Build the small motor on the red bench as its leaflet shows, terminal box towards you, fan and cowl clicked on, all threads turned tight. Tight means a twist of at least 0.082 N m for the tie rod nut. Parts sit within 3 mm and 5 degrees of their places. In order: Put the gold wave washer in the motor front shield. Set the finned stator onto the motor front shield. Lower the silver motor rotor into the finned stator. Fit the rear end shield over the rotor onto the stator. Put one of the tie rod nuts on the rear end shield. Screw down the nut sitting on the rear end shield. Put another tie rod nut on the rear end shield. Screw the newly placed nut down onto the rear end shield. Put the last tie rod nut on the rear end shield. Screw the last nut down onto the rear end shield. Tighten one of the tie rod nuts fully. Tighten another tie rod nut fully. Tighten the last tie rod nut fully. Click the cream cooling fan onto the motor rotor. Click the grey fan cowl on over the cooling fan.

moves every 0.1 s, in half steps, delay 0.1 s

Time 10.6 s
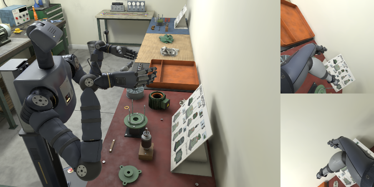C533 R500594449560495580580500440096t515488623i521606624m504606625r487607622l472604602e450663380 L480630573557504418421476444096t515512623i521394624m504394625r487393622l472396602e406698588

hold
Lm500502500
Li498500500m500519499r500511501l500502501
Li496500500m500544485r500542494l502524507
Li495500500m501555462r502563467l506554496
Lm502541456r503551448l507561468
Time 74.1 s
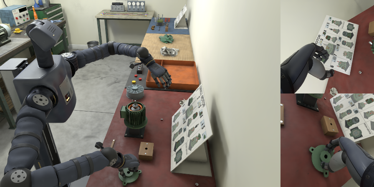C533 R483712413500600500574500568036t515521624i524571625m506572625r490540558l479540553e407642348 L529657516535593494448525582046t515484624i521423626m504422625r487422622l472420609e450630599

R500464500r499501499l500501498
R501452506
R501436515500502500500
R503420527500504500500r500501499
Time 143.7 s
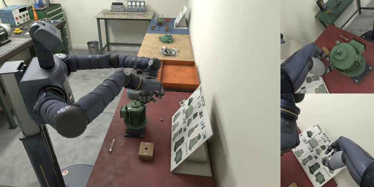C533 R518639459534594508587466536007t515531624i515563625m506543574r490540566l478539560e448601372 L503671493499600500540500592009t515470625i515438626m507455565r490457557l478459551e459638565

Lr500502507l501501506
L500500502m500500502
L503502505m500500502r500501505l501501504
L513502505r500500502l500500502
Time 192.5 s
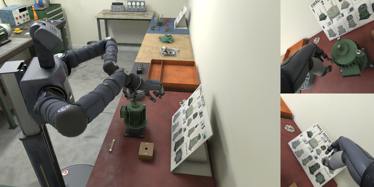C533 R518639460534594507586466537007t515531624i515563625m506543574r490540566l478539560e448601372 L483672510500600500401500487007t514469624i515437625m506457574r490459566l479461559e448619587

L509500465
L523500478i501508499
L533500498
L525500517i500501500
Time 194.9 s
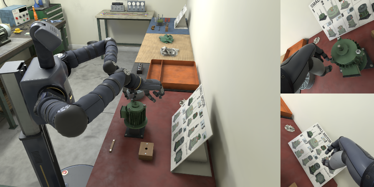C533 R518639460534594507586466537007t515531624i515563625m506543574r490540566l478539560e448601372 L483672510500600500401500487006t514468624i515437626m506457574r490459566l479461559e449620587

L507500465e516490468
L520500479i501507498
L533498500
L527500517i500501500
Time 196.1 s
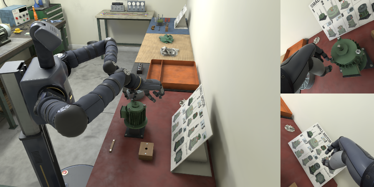C533 R518639460534594507586466537007t515531624i515563625m506543574r490540566l478539560e448601372 L483672510500600500401500487007t514469624i516437625m506457574r490459566l479461559e448620587

L507500465i501505499
L522500480i501508499
L533500500i500504499e500494498
L527500519i500501500e493498513
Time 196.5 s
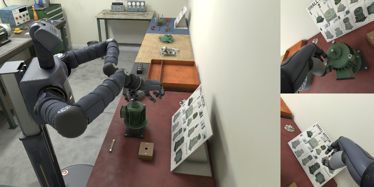C533 R518639459534594508587466536007t515531624i515563625m506543574r490540566l478539560e448601372 L485672504500600500401500487007t515469624i516437625m506457574r490459566l479461559e452620582

L513498529i500499500e487500524
L498500532
L490500533t496498500
L475502524t491498500
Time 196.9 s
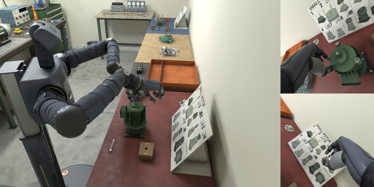C533 R518639459534594508587466536007t515531624i515563625m506543574r490540566l478539560e448601372 L489672508500600499401500487009t523471624i516438625m506457574r490459566l479461559e450620585

L468502508t492495499
L474502485t498498499
L488500469t501500500
L499500463
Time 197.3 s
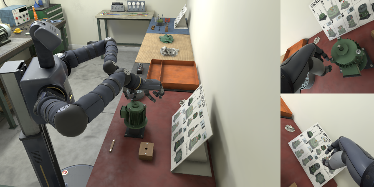C533 R518639460534594507586466537007t515531624i515563625m506543574r490540566l478539560e448601372 L483672510500600500401500487006t513468624i516437625m506457574r490459566l479461559e449620587

L507500465
L520500479i501507499
L533498500
L527500519i500501500e491494515
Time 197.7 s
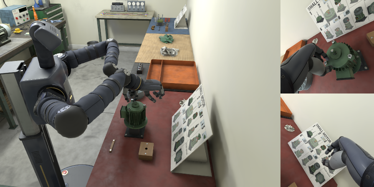C533 R518639459534594508587466536007t515531624i515563625m506543574r490540566l478539560e448601372 L485672504500600500401500487007t515469624i516437625m506457574r490459566l479461559e452620582

L512500531e485496526
L500498533e482498531
L492500533
L487502524t492497499i500499500
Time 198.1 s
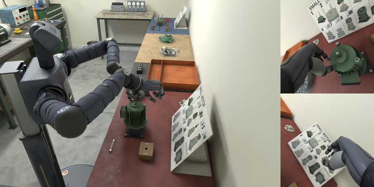C533 R518639459534594508587466536007t515531624i515563625m506543574r490540566l478539560e448601372 L489672508500600499401500488009t522472625i516438625m506457574r490459566l479461559e450619585

L488502510t492495498
L492500488t498498499
L495500475t501500500
L496500479
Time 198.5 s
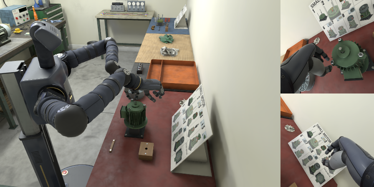C533 R518639460534594507586466537007t515531624i515563625m506543574r490540566l478539560e448601372 L486672510500600499401500487007t513468624i516437625m506457574r490459566l479461559e448620587

L498500491
hold
hold
hold
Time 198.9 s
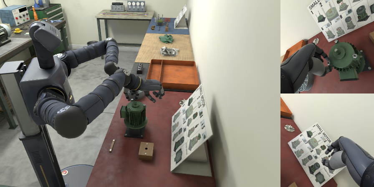C533 R518639459534594508587466536007t515531624i515563625m506543574r490540566l478539560e448601372 L486672507500600500401500487007t515469624i516437625m506457574r490459566l479461559e450619585

Rt499496501i499507502
Rt499483503i498521503
Rt499468501i499534500
Rt501464498i501534497
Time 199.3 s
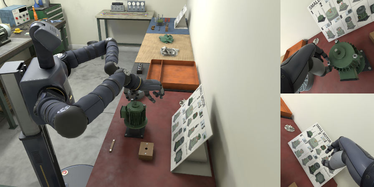C533 R518639459534594508587466536017t515525626i514571627m506543574r490540566l478539560e448601372 L486672507500600500401500487007t515469624i516437625m506457574r490459566l479461559e450620585

Rt501473496i501523496
hold
hold
hold
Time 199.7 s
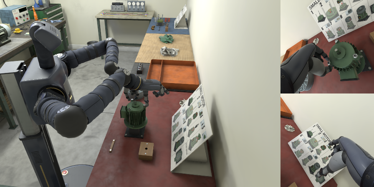C533 R518639459534594508587466536070t515489623i515604624m506543574r490540566l478539560e448601372 L486672507500600500401500487007t515469624i516437625m506457574r490459566l479461559e450620585

hold
Rt500508501i500496501 L500480502500502500500
Rt500516501i500488501 L503464505500504498500
Rt500515499i500488501 L513464515503506496500
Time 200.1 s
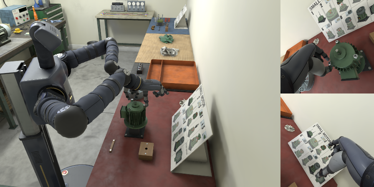C533 R518639459534594508587466536064t515492624i515600625m506543574r490540566l478539560e448601372 L486670508500600500401500488007t515469624i516437625m506457574r490459566l479461559e450619585

R496502501t500512494i500492499 L523478529505510497500
R485510513500504502500t500511486i500491489 L536496548507518495500
R468522527499510504500t500511484i500489484 L546508560508530491500
R451532542499520508500t501510488i501490484 L550514567510542488500e453518564
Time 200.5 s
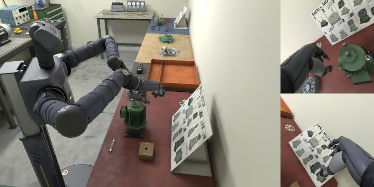C533 R516641461533594507588466535037t516511615i515584620m506543574r490540566l478539560e448601372 L492666515504600504400504499007t515469624i516437625m506457574r490459566l479461559e446617591

R442540550498532512500t501512494i501491491 L550516567511550484500e447518563
R437542551499544516500t501510498i501490497 L547516564512554480500
R440542548500552520500t501510500i501490500 L545516563510554478500
R447538545502554521500t500500499i501497499e545450618 L549516566508554477500
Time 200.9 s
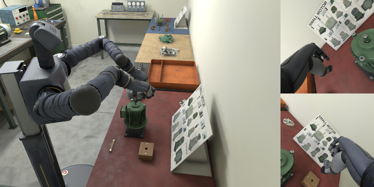C533 R503649470525597499596475511018t517524606i517571608m506543574r490540566l478539560e457592386 L503669529518598508408514536007t515469624i516437625m506457574r490459566l479461559e435622604

R449538541504556521500t501510496i502489494m500500497r500500498l501501498e537464615 L552516569506550479500
R447538541506554520500t500499500i500496500m500501500r500501500l501500500e533480606 L549516566503540484500
R445542543509550518500t500500501m500500501r500500501e530494597 L544514559500528488500
R451548535510542514500t500499502i499502503r500500501l500500501e527506583 L536510546500516492500
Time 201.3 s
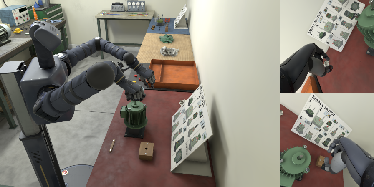C533 R491658479509600496595490471009t517529605i518563606m506544573r490540565l479539559e465584410 L514673543533594503427523564007t515469624i516437625m506457574r490459566l479461559e425626612

R460554527506532511500t501511496i502489495m500500499r500500498l500500499e527516564 L527506532501510494500
R476556518505520507500t500501500i500501500m499500500r500500499l500501500e524522547 L513502515
R488554508503514505500i499502501m499500500l500500501
R495542503m500500501r500500501l500500501 L500500498
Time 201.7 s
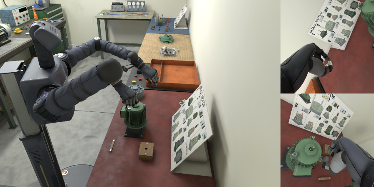C533 R483670485501600499587498451004t518533605i518561606m506543574r490540565l479539559e471587425 L519674549536593501432526568007t515469624i516437625m506457574r490459566l479461559e423628614

R498528500t500498501
R500518500502500500500i500501500
R500514500
hold
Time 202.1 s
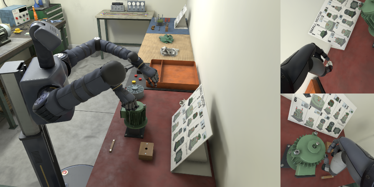C533 R483676485500600500586500449010t517529606i518565608m506543574r490540566l479539560e473590428 L519674549536593501432526568007t515469624i516437625m506457574r490459566l479461559e423628614

hold
R500500500
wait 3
R498502500
R496502501
hold
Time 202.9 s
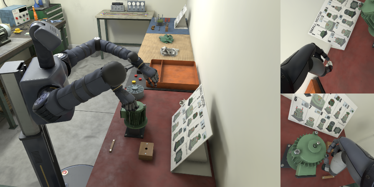C533 R483677485500600500586500449010t517529606i518565608m506543574r490540566l479539560e474591428 L519674549536593501432526568007t515469624i516437625m506457574r490459566l479461559e423628614

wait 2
Rt500505500i500495500
hold
Ri500495500
Ri500495500
